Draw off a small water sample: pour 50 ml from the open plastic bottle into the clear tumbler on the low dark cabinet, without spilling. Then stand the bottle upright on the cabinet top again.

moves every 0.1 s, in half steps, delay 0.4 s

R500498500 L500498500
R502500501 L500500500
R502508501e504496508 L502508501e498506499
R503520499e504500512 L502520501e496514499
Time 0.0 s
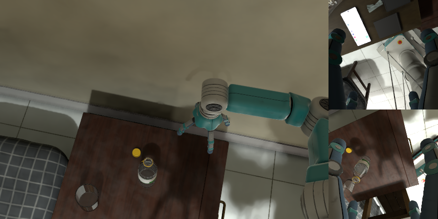C565 R547820386500600501521501402126t500427623i572500623m500572623r428500623e619774373 L512790234500600500480500598126t500573623i573500623m500427623r427500623e541738167

R501530498e502510511 L500530500e496526499
R500538500e501518509 L500538500e496534499
R502548501e502522507 L502548501e497540497
R502550501e500526506 L502550501e496542499
R500546500e499528504 L501546498e494542498
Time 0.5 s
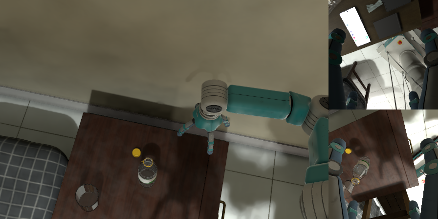C565 R547823386500600501521501402126t500427623i572500623m500572623r428500623e619774374 L512792234500600500480500598126t500573623i573500623m500427623r427500623e540740167

R502538501e499528504 L501538498e494538498
R502538501e499528504 L500538500e494540498
R500540500500500500500e499530504 L502542501e494542498
R500540500e497532503 L502542501e494542498
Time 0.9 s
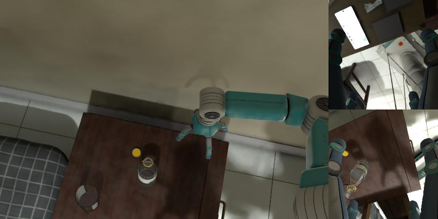C565 R547834386500600501521501402126t500427623i572500623m500572623r428500623e620779375 L512803234500600500480500598126t500573623i573500623m500427623r427500623e540748167

R502540501e499532502 L500540500e494542498
R502536501e499530502 L500536500501500498500e494540498
R502536501e499530502 L502536501e494540498
R500538500e497530501 L502538501e492540497
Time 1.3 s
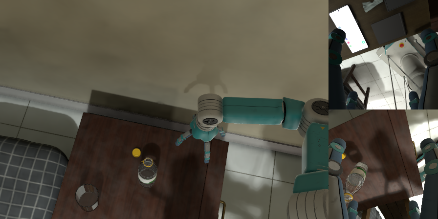C565 R547843387500600501521501402126t500427623i572500623m500572623r428500623e620785376 L512813234500600500480500598126t500573623i573500623m500427623r427500623e538757166

R500542500e497530501 L500542500e492542497
R500540500e497528501 L500540500e492542497
R503538499e497528501 L500538500e492540497
R502536501e497528501 L502536501e492540497
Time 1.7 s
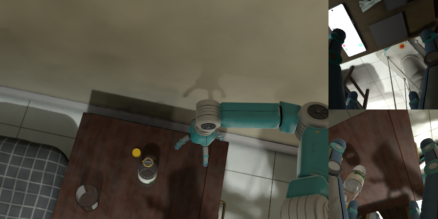C565 R548852387500600501521501402126t500427623i572500623m500572623r428500623e620792377 L512822234501600500480500598126t500573623i573500623m500427623r427500623e537766166

R502536501e497528501 L502536501e492540497
R500536500e497526501 L500534500e492538497
R500532500e497524501 L501532498499500502500e491534497
R500524500e499520502 L501522498e491530497
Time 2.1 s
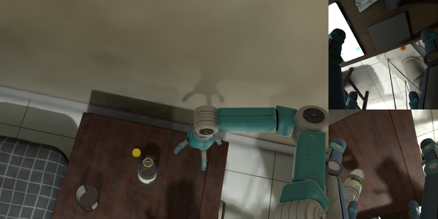C565 R547861386500600501521501402126t500427623i572500623m500572623r428500623e619798377 L511831234501600500480500598126t500573623i573500623m500427623r427500623e535775165

R501514498e499508502 L500510500e494518500
Re501496503
hold
hold
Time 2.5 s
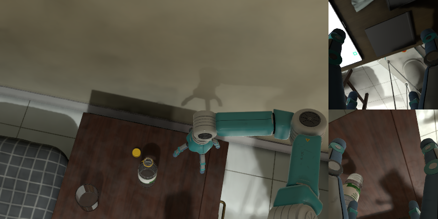C565 R547870387500600501521501402126t500427623i572500623m500572623r428500623e619804377 L512839234500600500480500598126t500573623i573500623m500427623r427500623e534783165

R499498502499504504500 L502500501
R499498502497510508500
R500498500494518511500
R499498502493524514500
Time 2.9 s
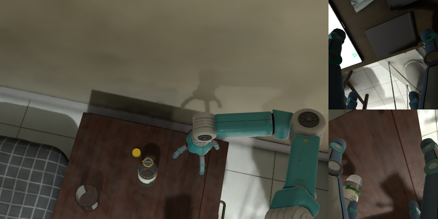C565 R547872386500600501521501402126t500427623i572500623m500572623r428500623e619804378 L511841234500600500480500598126t500573623i573500623m500427623r427500623e533786165

R497498503490528518500
R497500501488530517500
R496498501488530517500
R497498501488530517500
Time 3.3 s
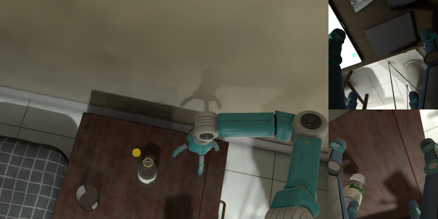C565 R547871386495600498514499401126t500427623i572500623m500572623r428500623e621806376 L511841234500600500480500598126t500573623i573500623m500427623r427500623e533786165

R497498501485530518500
R496500499483528517500
R496500501484528516500
R496500501482528515500
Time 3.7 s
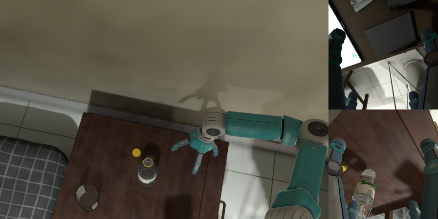C565 R546871387481598493492491401126t500427623i572500623m500572623r428500623e626811372 L512841234500600500480500598126t500573623i573500623m500427623r427500623e533786165

R496498501482528515500
R496498501480528514500
R496500501479526516500
R496502501478526513500
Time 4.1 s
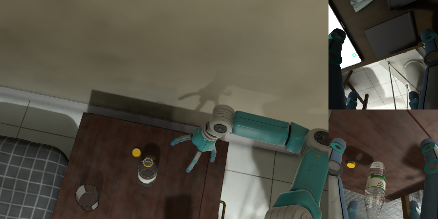C565 R545872387466593487473477407126t500427623i572500623m500572623r428500623e630817367 L512841234500600500480500598126t500573623i573500623m500427623r427500623e533786165

R496500501476526513500
R494500500476524513500
R494502500476522513500
R496502501474522512500
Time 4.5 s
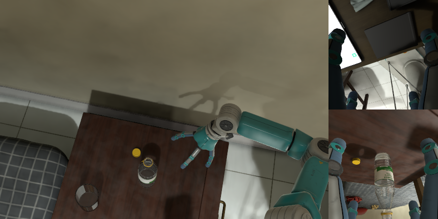C565 R543872387453586482458460419126t500427623i572500623m500572623r428500623e633822362 L512841234500600500480500598126t500573623i573500623m500427623r427500623e533786165

R494500500474522512500
R494502500473522511500
R492502499473522511500
R494502500473520511500
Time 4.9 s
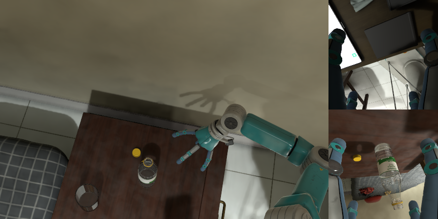C565 R542872386441577477449442437126t500427623i572500623m500572623r428500623e633828358 L512841234500600500480500598126t500573623i573500623m500427623r427500623e533786165

R492502499471518511500
R492504497469518510500
R492504497469518510500
R492506499469516510500
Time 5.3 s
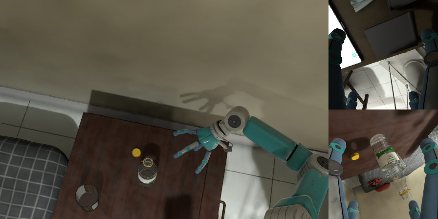C565 R540873386430566473446426459126t500427623i572500623m500572623r428500623e632833353 L512841234500600500480500598126t500573623i573500623m500427623r427500623e533786165

R490506499469514510500
R488506498467514509500
R489506496467512509500
R488506498467512509500
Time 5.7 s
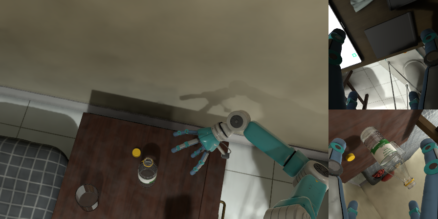C565 R538874386421553469449415485126t500427623i572500623m500572623r428500623e630838350 L512841234500600500480500598126t500573623i573500623m500427623r427500623e533786165

R486508497467510509500
R487508495468508508500
R485510495466508507500
R483512494465508509500
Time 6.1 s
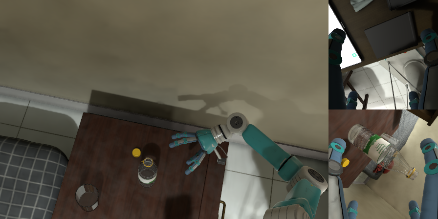C565 R535875385414539466455411512126t500427623i572500623m500572623r428500623e626843347 L512841234500600500480500598126t500573623i573500623m500427623r427500623e533786165

R479514493465506509500
R477514492468504508500
R477514492473502505500
R479514493477502505500
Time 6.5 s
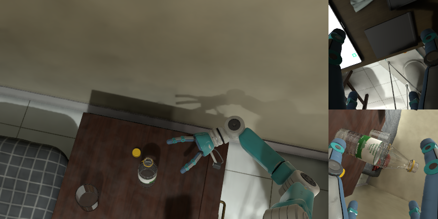C565 R531877384409522464463416541126t500427623i572500623m500572623r428500623e619848345 L512841234500600500480500598126t500573623i573500623m500427623r427500623e533786165

R481514493486502504500
R486510493493500502500
R493504495
R498500499
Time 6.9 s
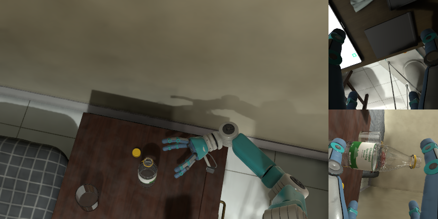C565 R527880382408510463469425559126t500427623i572500623m500572623r428500623e614851344 L512841234500600500480500598126t500573623i573500623m500427623r427500623e533786165

R500498500500500500500
hold
hold
hold
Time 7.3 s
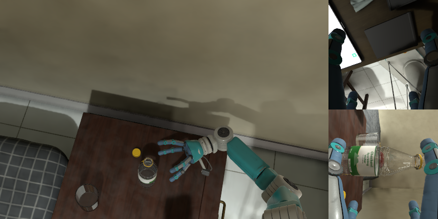C565 R524883381407505463470429564126t500427623i572500623m500572623r428500623e610853344 L511841234500600500480500598126t500573623i573500623m500427623r427500623e533786165

hold
R502496501
hold
hold
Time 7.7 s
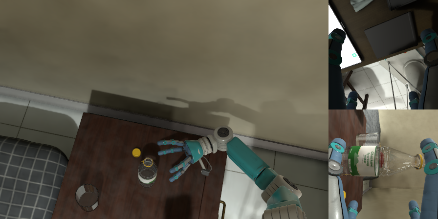C565 R523883381407505463470429564126t500427623i572500623m500572623r428500623e610853344 L511841234500600500480500598126t500573623i573500623m500427623r427500623e533786165

hold
R492506497t500502501i497500501m500497501r503500501
R483514494t500506502i490500503m500490503r510500503
R471522487t500505500i495500500m500495500r505500500
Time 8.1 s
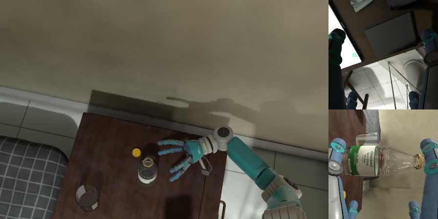C565 R524882381407505463470429564126t500427623i572500623m500572623r428500623e610853344 L512841234500600500480500598126t500573623i573500623m500427623r427500623e533786165

R463526485t500503499
R459526483t500501498i500500498m500500498r500500498
R459524483t500502499i498500499m500498499r502500499
R465518485t500504500i497500499m500497499r503500499
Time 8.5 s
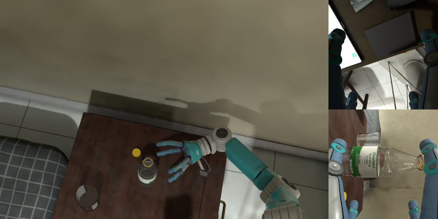C565 R522884381407505463470429564126t500429624i570500624m500570624r430500624e608853344 L512841234500600500480500598126t500573623i573500623m500427623r427500623e533786165

R471512487t500505501i496500500m500496500r504500500
R480506491t500504500i496500500m500496500r504500500
R489502496t500503500i495500500m500495500r505500500
Rt500502500
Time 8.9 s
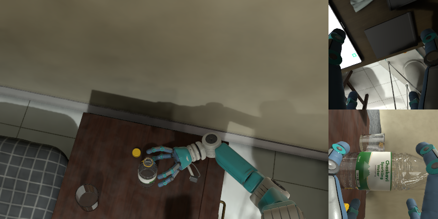C565 R513890377407505463470429564119t500433623i566500624m500566624r434500624e600856343 L512841234500600500480500598126t500573623i573500623m500427623r427500623e533786165

Rt500502500i496500500m500496500r504500500
R500496500t500503500i495500500m500495500r505500500
Rt500503500i495500500m500495500r505500500
Rt500503500i495500500m500495500r505500500
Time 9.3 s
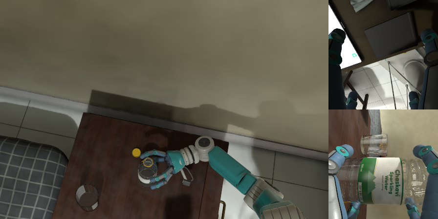C565 R508892375407505463470429564109t500439623i561500623m500561623r439500623e596857343 L511841234500600500480500598126t500573623i573500623m500427623r427500623e533786165

Rt500504500i499500500m500495500r505500500
Ri501500500m500495500r505500500
Rt500504500i501500500m500495500r505500500
Rt500502500m500495500r505500500
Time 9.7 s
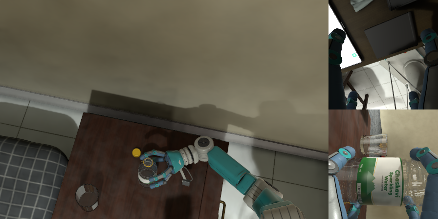C565 R508892375407505463470429564101t500442623i556500623m500556623r444500623e596857343 L511841234500600500480500598126t500573623i573500623m500427623r427500623e533786165

Rt500499500m500495500r499500500
Rm500495500r499500500
Rt500505500i493500501m500495500r507500500
Rt500511500i485500500m500487499r515500499
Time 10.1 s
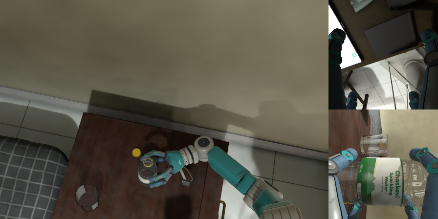C565 R508892375407505463470429564092t500445623i556500623m500550623r449500623e596857343 L511841234500600500480500598126t500573623i573500623m500427623r427500623e533786165

Rt500515500i479500500m500481498r520500498
Ri481500499
R500490500
R496480501
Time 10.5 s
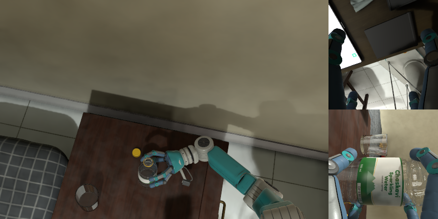C565 R508892375407505463470429564090t500444623i556500623m500548623r449500623e596857343 L511841234500600500480500598126t500573623i573500623m500427623r427500623e533786165

R475466506506496500500t500512499i484500499
R454460511514492496500
R440466515524490493500
R438478514528490493500
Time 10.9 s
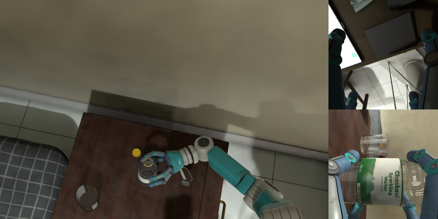C565 R508892375407506463470430564083t500448624i551500623m500544623r454500623e597857342 L511841234500600500480500598126t500573623i573500623m500427623r427500623e533786165

R442488513530490494500
R445494512531490492500
R449496512532492492500
R451496512534494495500
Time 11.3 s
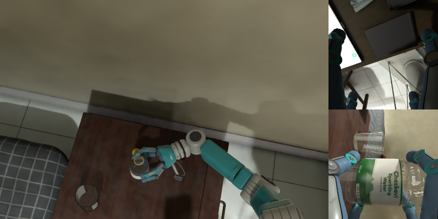C565 R499886377409512459465424555082t500449623i551500623m500544623r454500623e593854347 L511841234500600500480500598126t500573623i573500623m500427623r427500623e533786165

R454500511532494494500
R456500510532494494500
R459500509532494494500
R459502509531494496500
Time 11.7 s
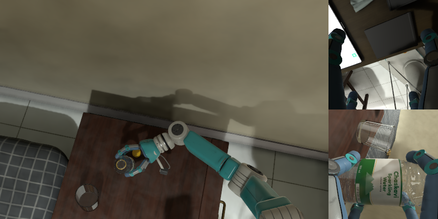C565 R486885380414527458457416533081t500449623i550500623m500544623r454500623e583850354 L511841234500600500480500598126t500573623i573500623m500427623r427500623e533786165

R459502509533494497500
R461504509533494497500
R464504506533494497500
R466504507533494497500
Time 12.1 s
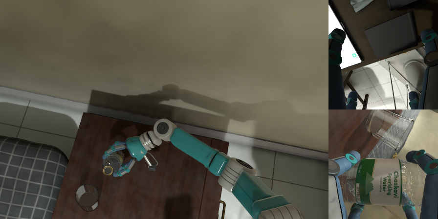C565 R477886382417541462452413510081t500449623i550500623m500543623r455500623e575846357 L511841234500600500480500598126t500573623i573500623m500427623r427500623e533786165

R468506506533496497500
R470506506533496497500
R475506504530496498500
R482504504526496499500
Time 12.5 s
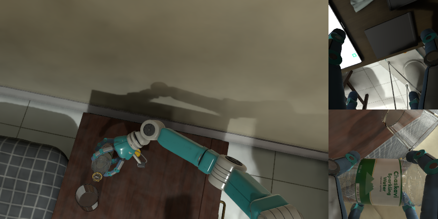C565 R468888384420551469450414486081t500449623i550500623m500543623r455500623e567843358 L511841234500600500480500598126t500573623i573500623m500427623r427500623e533786165

R489502502517498500500
R495500502511500500500
hold
R501496498502500501500
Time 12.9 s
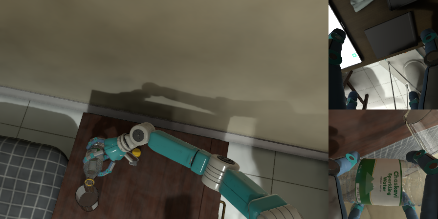C565 R461891386422559480449421464081t500449623i551500623m500543623r455500623e562841357 L511841234500600500480500598126t500573623i573500623m500427623r427500623e533786165

hold
hold
R503492503513500500500e512496508
R502486505524500498500e521496514
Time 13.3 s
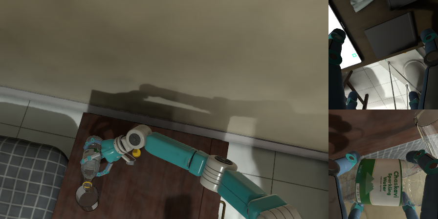C565 R459892386422561485449425457081t500449623i551500623m500543623r455500623e561841357 L511841234500600500480500598126t500573623i573500623m500427623r427500623e533786165

R502480505526500499500i485501499r514501498e523498512
R501478503525500500500i485501499r514501498e521498512
R502480501522500499500t500513499i480500498m500481496r519500497e518498510
R503482499518500498500t500516499r520500497e512498508
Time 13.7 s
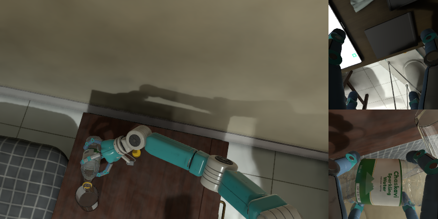C565 R459892386422562487449427454081t500449623i551500623m500543623r455500623e562841357 L511841234500600500480500598126t500573623i573500623m500427623r427500623e533786165

R501484498513500500500
R500486500510500501500
R502492501
hold
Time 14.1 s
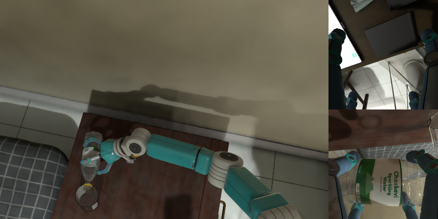C565 R459889387423564499448437442081t500449623i550500623m500543623r455500623e566841360 L511841234500600500480500598126t500573623i573500623m500427623r427500623e533786165

hold
hold
hold
hold
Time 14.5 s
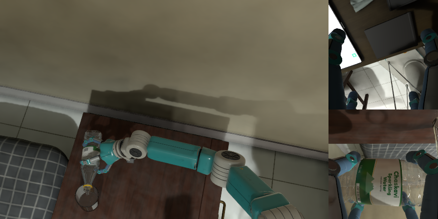C565 R459887387423564504448442437080t500450623i550500623m500543623r456500623e568841360 L511841234500600500480500598126t500573623i573500623m500427623r427500623e533786165

hold
hold
hold
hold
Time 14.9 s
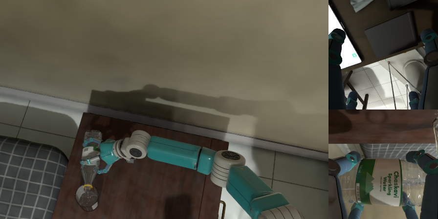C565 R459887387423564504448442437080t500450623i550500623m500543623r456500623e568841360 L511841234500600500480500598126t500573623i573500623m500427623r427500623e533786165

hold
hold
hold
hold
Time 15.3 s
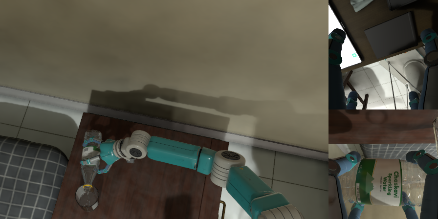C565 R459887387423564504448442437080t500450623i550500623m500543623r456500623e568841360 L511841234500600500480500598126t500573623i573500623m500427623r427500623e533786165

hold
hold
hold
hold
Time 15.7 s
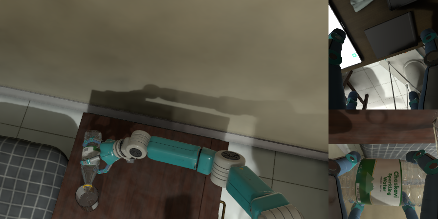C565 R459887387423564504448442437080t500450623i550500623m500543623r456500623e568841360 L511841234500600500480500598126t500573623i573500623m500427623r427500623e533786165

hold
hold
hold
hold
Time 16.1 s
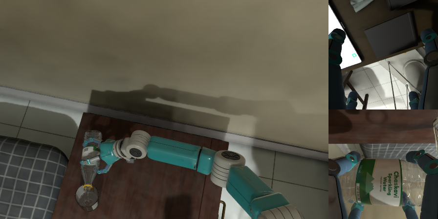C565 R459887387423564504448442437080t500450623i550500623m500543623r456500623e568841360 L511841234500600500480500598126t500573623i573500623m500427623r427500623e533786165

hold
hold
hold
hold
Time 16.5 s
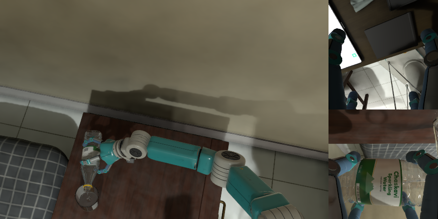C565 R459887387423564504448442437080t500450623i550500623m500543623r456500623e568841360 L511841234500600500480500598126t500573623i573500623m500427623r427500623e533786165

hold
hold
hold
hold
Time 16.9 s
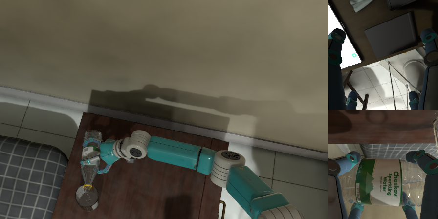C565 R459887387423564504448442437080t500450623i550500623m500543623r456500623e568841360 L511841234500600500480500598126t500573623i573500623m500427623r427500623e533786165

hold
hold
hold
hold
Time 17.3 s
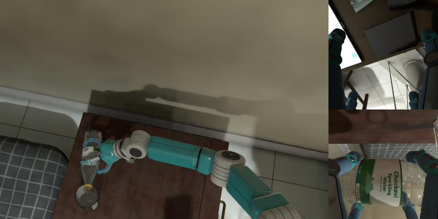C565 R459887387423564504448442437080t500450623i550500623m500543623r456500623e568841360 L511841234500600500480500598126t500573623i573500623m500427623r427500623e533786165

hold
hold
hold
R503492499504500499500
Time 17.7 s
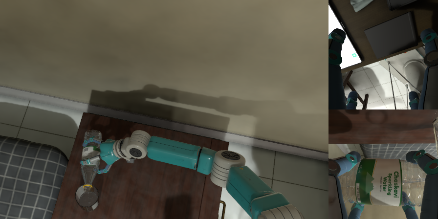C565 R459887387423564504448442437080t500450623i550500623m500543623r456500623e568841360 L511841234500600500480500598126t500573623i573500623m500427623r427500623e533786165

R503490499509500499500
hold
hold
hold
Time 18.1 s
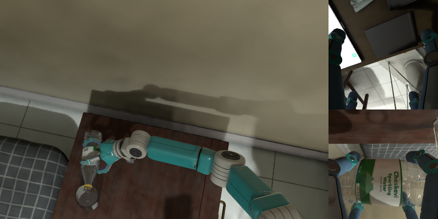C565 R459887387423564504448442437080t500450623i550500623m500543623r456500623e568841360 L511841234500600500480500598126t500573623i573500623m500427623r427500623e533786165

hold
hold
hold
hold
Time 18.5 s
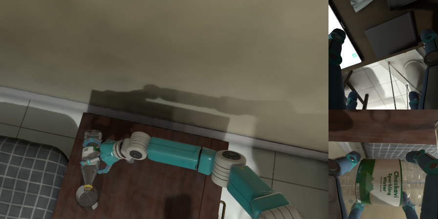C565 R459886387424564506448445435080t500450623i550500623m500543623r456500623e568841361 L511841234500600500480500598126t500573623i573500623m500427623r427500623e533786165

hold
hold
hold
hold
